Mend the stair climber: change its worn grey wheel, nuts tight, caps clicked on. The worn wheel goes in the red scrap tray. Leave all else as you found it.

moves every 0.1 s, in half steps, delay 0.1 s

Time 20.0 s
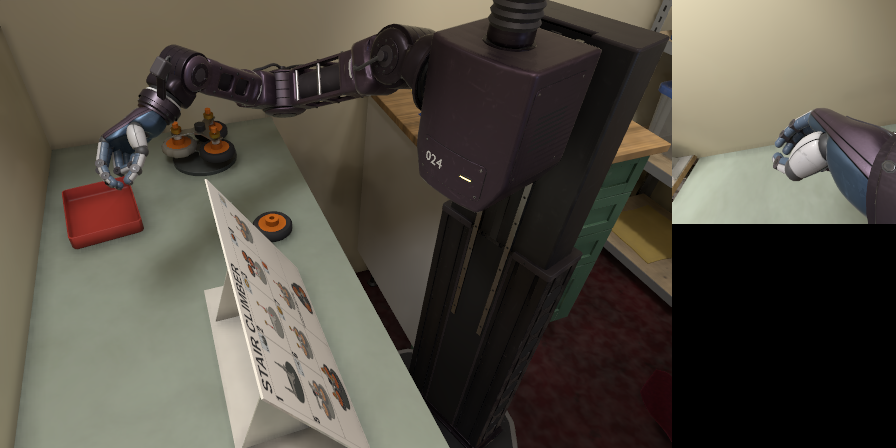C540 R419605399514556418401516494003t514536600i519552604m505551602r492534554l482532549e473611483

R416526594525526515500t498483505
R420526599524526514500
R427524603525526512500
R435524606525526509500i500501500
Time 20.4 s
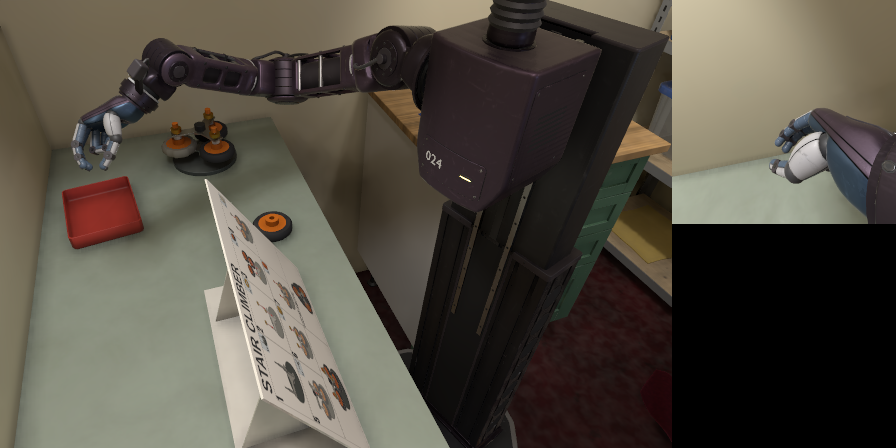C540 R401611419493569428401504513020t513524604i520556605m506556605r492534555l482532550e475606488

R440522612527526508500
R449524615525526507500
R457526619525526504500
R464528620525524501500
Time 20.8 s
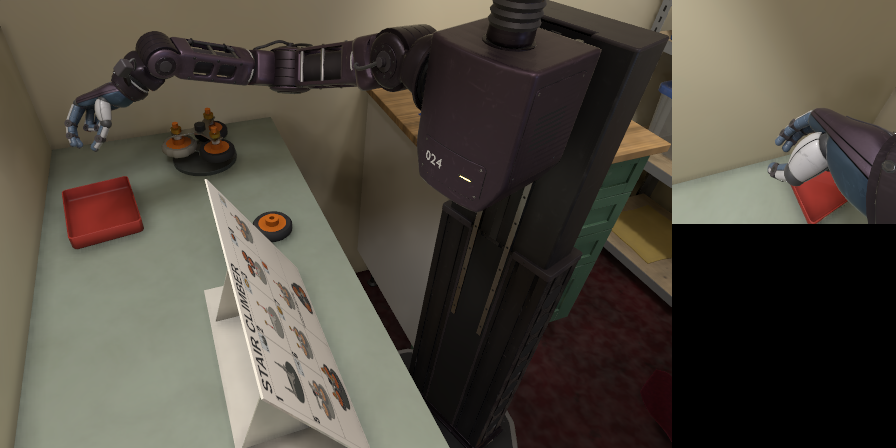C540 R388615442478579443405495530023t513521604i520557605m506557605r492534555l482532550e476602492

R471526622526524498500
R478528627526524495500
R486530627526524493500
R495534627526524490500
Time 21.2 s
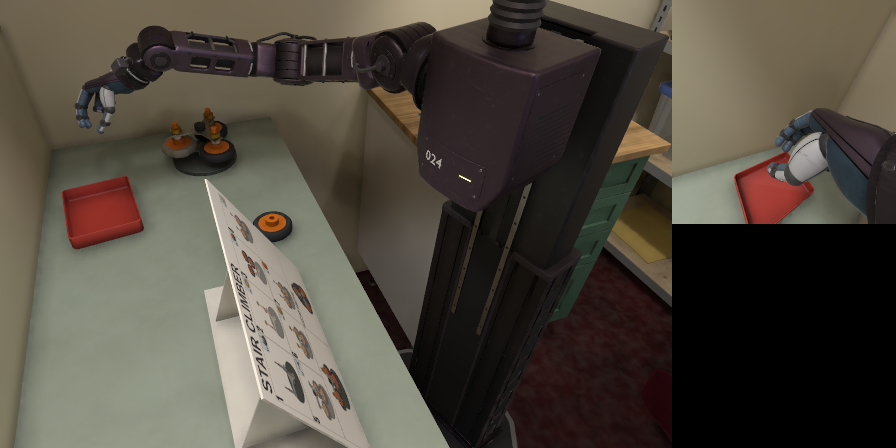C540 R381621467471587461411490544023t513521604i520557605m506557605r492534555l482532550e478599495

R506536625525522488500
R515538625525520485500
R525540624522520482500e509482513
R533542622521520478500
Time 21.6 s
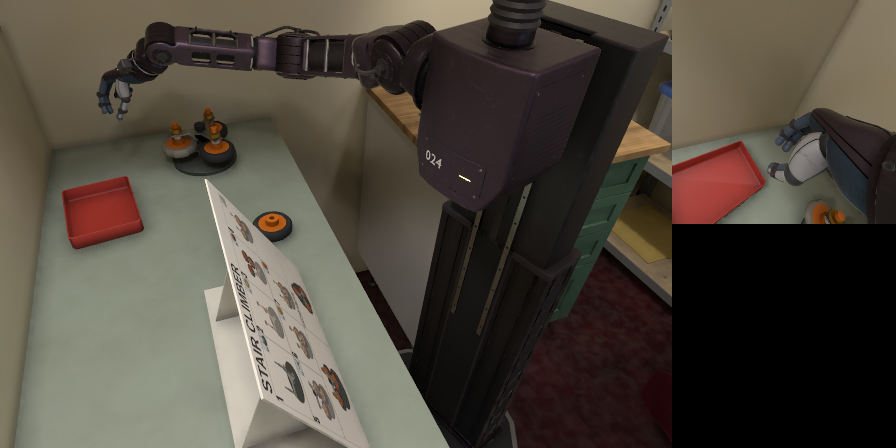C540 R381628494474594480417488555023t513521604i520557605m506557605r492534555l482532550e480597497

R544546615518518475500
R549548610517516474500
R550544590512514475500
R547538571509510478500
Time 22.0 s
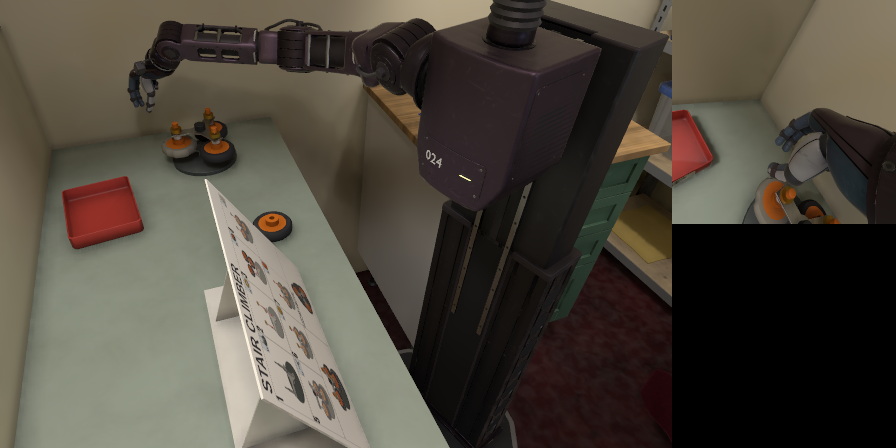C540 R389637518487599494423494564023t513521604i520557605m506557605r492534555l482532550e481594499

R538528547508506482500
R528520531505504487500
R517508512
R507502502503502497500
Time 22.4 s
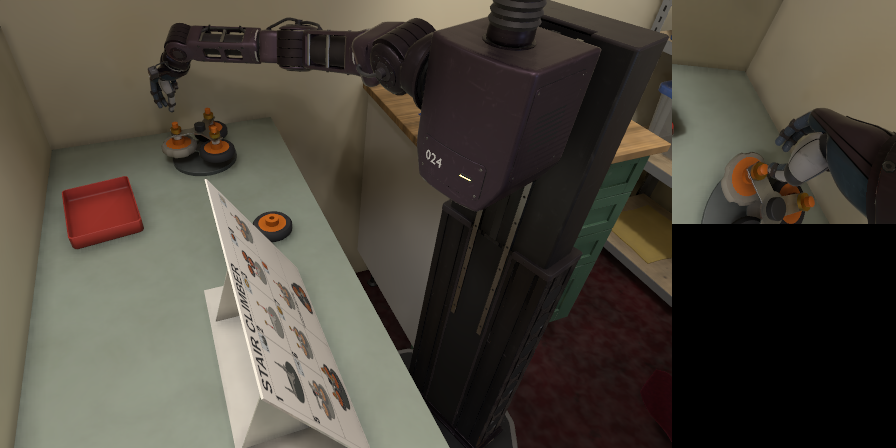C540 R396643529500600499426500568023t513521604i520557605m506557605r492534555l482532550e481594499

hold
R503498497
hold
hold
